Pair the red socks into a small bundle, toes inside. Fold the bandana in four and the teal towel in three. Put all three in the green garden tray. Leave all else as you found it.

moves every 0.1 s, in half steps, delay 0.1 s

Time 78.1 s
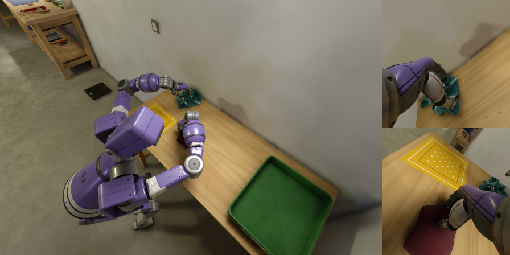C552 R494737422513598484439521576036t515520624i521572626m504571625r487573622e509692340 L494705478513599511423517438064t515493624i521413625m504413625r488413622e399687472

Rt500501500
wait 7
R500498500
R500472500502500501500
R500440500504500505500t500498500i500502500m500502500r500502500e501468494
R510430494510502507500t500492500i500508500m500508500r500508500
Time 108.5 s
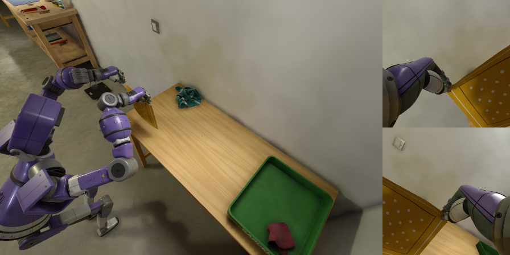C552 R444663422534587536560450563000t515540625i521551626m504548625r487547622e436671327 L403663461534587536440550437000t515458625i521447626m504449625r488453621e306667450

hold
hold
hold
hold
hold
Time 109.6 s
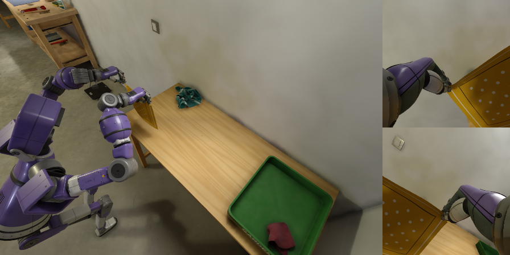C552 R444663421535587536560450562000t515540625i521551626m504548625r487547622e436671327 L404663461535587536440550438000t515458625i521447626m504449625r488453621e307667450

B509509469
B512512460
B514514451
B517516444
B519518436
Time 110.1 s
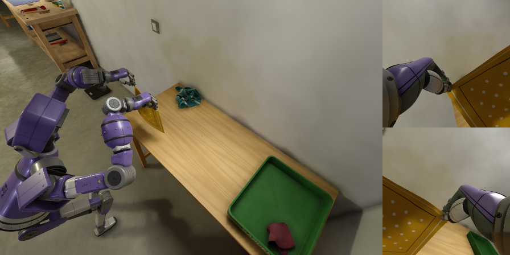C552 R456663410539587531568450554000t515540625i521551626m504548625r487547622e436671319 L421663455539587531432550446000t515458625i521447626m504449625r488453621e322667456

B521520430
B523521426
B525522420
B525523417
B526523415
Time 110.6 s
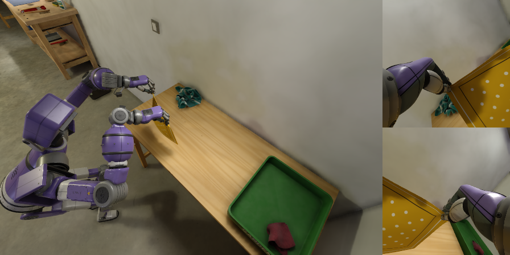C552 R475663385546587519580450534000t515540625i521551626m504548625r487547622e431671303 L453663437546587519420550466000t514458625i521447626m504449625r488453621e356667465

B526523415
B526523416
B526523417
B524522421
B522521426
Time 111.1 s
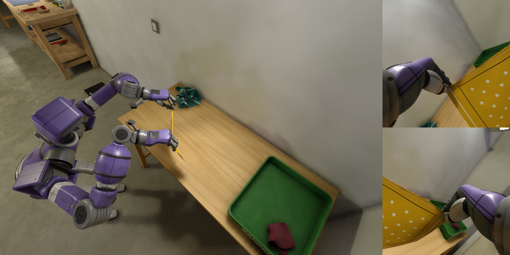C552 R487663350550587504586450508000t515540625i521551626m504548625r487547622e420671285 L482664407550587504414550492000t514458625i521447626m504449625r488453621e398667462

B521520430
B519518436
B517516444
B515514451
B512511460
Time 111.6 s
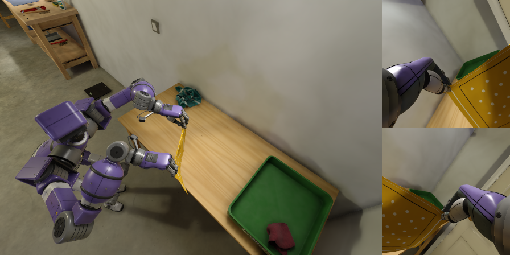C552 R488663322549587493586450487000t515541625i521551626m504548625r487547622e407671274 L497664378549587493414550513000t514458625i521447626m504449625r488453621e430667452

B509509469
B506507477
B503504488
hold
hold
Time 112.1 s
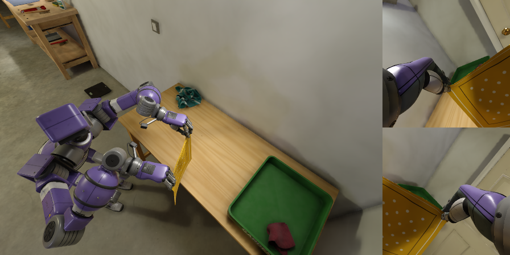C552 R487663312548587488584450480000t515541625i521551626m504548625r487547622e402671271 L501664367548587488416550520000t514458625i521447626m504449625r488453621e442667445

hold
hold
hold
hold
hold
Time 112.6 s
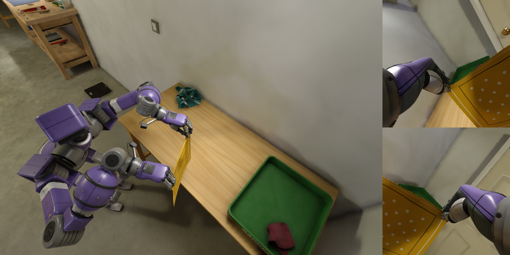C552 R487663312549587488584450480000t515541625i521551626m504548625r487547622e402671271 L501664367548587488416550520000t514458625i521447626m504449625r488453621e442667445

hold
hold
hold
hold
hold
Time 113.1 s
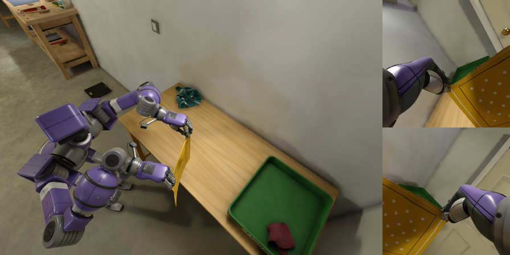C552 R487663312549587488584450480000t515541625i521551626m504548625r487547622e402671271 L501664367548587488416550520000t514458625i521447626m504449625r488453621e442667445

hold
hold
hold
hold
R495502545500506500500 L512502533500506500500
R490504589500512500500 L525504569500512500500
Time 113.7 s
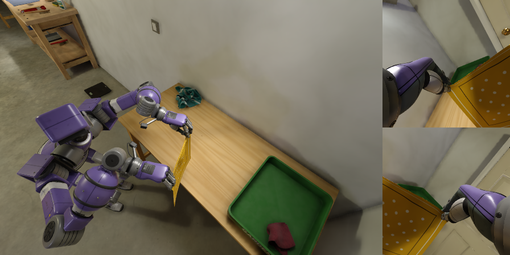C552 R487663312548587488584450479000t515541625i521551626m504548625r487547622e402671271 L501663367548587488416550521000t514458625i521447626m504449625r488453621e442667445

R488504615500514500500 L534506592500514500500
R486506614500514500500e547466578 L533506589500514500500
R487506608500514500500e544466585 L532506582500514500500
R487504608500514500500e540468593 L531504584500514500500
R487504608500514500500e537474600 L532506586500514500500
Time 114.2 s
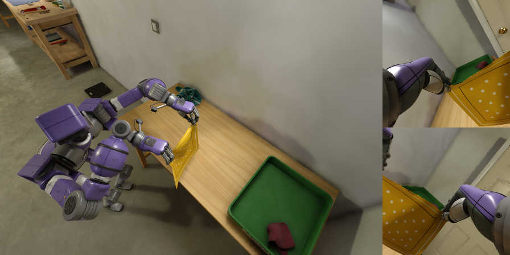C552 R484665340547587482581450469000t515541625i521551626m504548625r487547622e413664289 L509665389547587482419550531000t514458625i521447626m504449625r488453621e437675461

R488506611500514500500e532476609 L532506586498514499500
R490510603500514500500e518472601 L532510577498512499500
R491518592500512500500e508472594 L531516570500512500500
R496532574500510500500e505484574 L530530556500510500500
R504546549500506500500e502492548 L529546535500508500500
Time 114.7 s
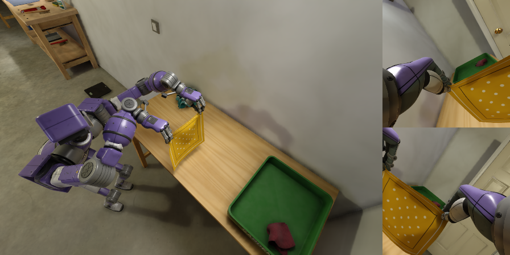C552 R480668367544587477577450460000t515541625i521551626m504548625r487547622e419657315 L517668410544587477423550540000t513458625i521448626m504449625r488453621e431680471

R520560515500504500500e500494518 L535562507
R532566485e505510491 L540568480
R544566462e510526471 L546568458
R552564448e514536464 L553564449
R556554443e509534460 L557554446
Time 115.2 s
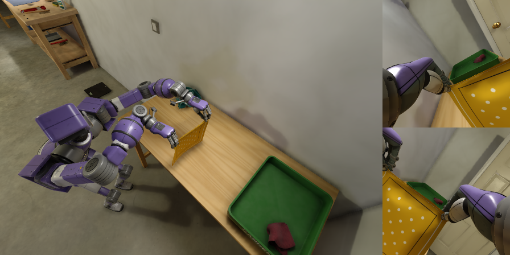C552 R488684366544586475575450457000t515541625i521551626m504548625r487547622e421658319 L527684407543587475424550542000t513458625i521448626m504449625r488453621e433686470

R557552442 L559552442
R558548444 L558548444501500498500
R554544447 L554544447e533506440
R551542450499500497500 L551542450499500497500
R548542450498500495500 L550540451498500495500
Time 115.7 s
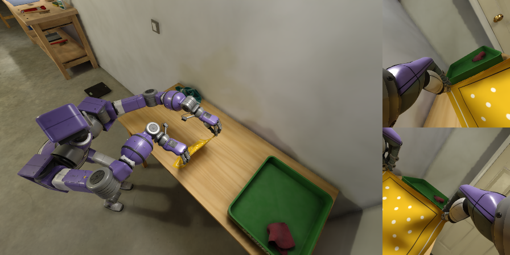C552 R503697352543587475575450458000t515541625i521552626m504548625r487547622e423668310 L542697393543587476424550543000t513458625i521448626m504449625r488453621e442690455

R549544453496500494500 L549544453496500494500
R549542453496500494500 L548542455496500494500
R546542454496500494500 L546542454496500494500
R541540460 L542540458496500494500
R524538476502500501500 L524538476500500500500
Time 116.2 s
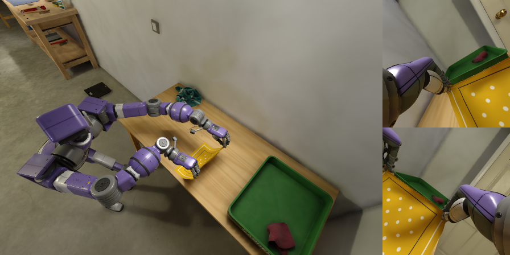C552 R515708340548584473573445459000t515541625i521551626m504548625r487547622e424676306 L554708381547584473427554542000t513458625i521448626m504449625r488453621e449694438

R505532496505500507500 L505532498505498507500
R494530508506500510500 L494530508508498511500
R492528507505500512500 L492528507508500511500
R495518504 L495520504
R499506502503500504500 L499506502501500503500
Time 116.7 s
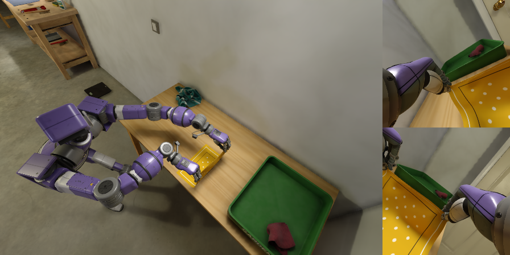C552 R516716339541588476577452457000t515541625i521552626m504548625r487547622e425681305 L555716380542588477423548543000t513458625i521448626m504449625r488453621e450696432

hold
hold
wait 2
L500500500
R496500503e499490502 L496502503
R478510516496500494500 L477512519498500495500
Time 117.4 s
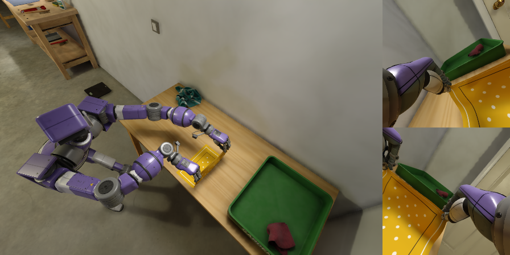C552 R516717339541588477577453456000t515541625i521552626m504548625r487547622e425682305 L555716380541588477423547543000t513458625i521448626m504449625r488453621e450696432

R460522529493500487500 L456522538495500488500e473528605
R449534539490500484500 L442534551489500486500e460536621
R447536542489500483500 L439538549488502485500
R450542544490500484500 L442544547489502483500
R456544542492500485500 L449544542490500484500
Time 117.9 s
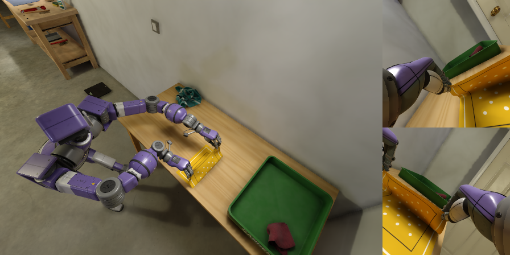C552 R505723347551581471570441461000t515541625i521551626m504548625r487547622e426683306 L543723390551581472429559540000t513458625i521448626m504449625r488453621e442703454

R462544534492502489500 L458544537492500489500
R466548532495500493500e508524529 L466546532495502493500
R473546527498500495500 L473544527496502494500
R477544522499500497500 L476544521
R482540518 L481544519
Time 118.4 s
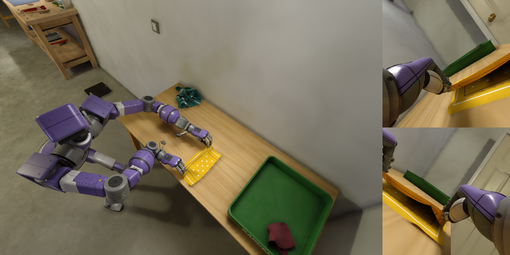C552 R496735356558575468565433463000t515541625i521551626m504548625r487547622e428691313 L534735398558575467435567537000t513458625i521448626m504449625r488453621e431715467

R486540515 L484540514
R491528509t500507498i500495498m500501500r500502500 L490530511t502494498i499504498m500501500r500498500
Rt500500499i500503500m500507501r500508500 Lt502501499i500497499m500495500r499492501
Rt500492499i500509499m500512500r500513501 L503500499t502509500i500490500m500490501r500488501
R501498498t500489500i499513501m500512500r500514500 Lt502512500i500489500m500489500r500486500
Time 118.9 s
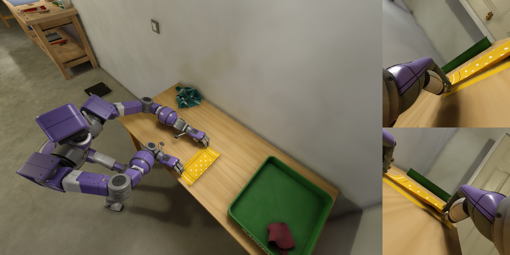C552 R494742358558575467565433463000t515540624i521554626m504554625r487553622e428696316 L531742401558574467435567537000t514459624i521445625m504444625r487447622e427720469

R504498497t500489500i499511499m500510500r500510500 L502498496t501511500i500491500r500490500
Ri500505500r500506499 L501498498t500509500i500496500
R501500498t499494500 L501500498t500508501i500499500r500497500
R501500498t499494501 L503500499t500508501
R503498499 L504500497i500501500
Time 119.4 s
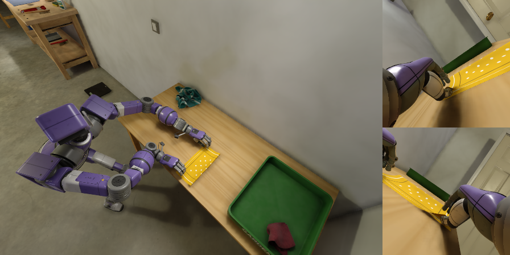C552 R494741358558575467565433463016t515532623i521564626m504563625r487564621e428696315 L531741401558575467435567537016t515467623i521436626m504437625r487436622e427720469

R503498499t499494502 Lt500507501
R495494504501500503500 L495494504501500503500
R486484513504500506500e501482503 L486486513504500506500t500506502
R482472518506500510500 L482472518506500510500
R482462518509500514500t500501500 L483462516509500514500t500498500
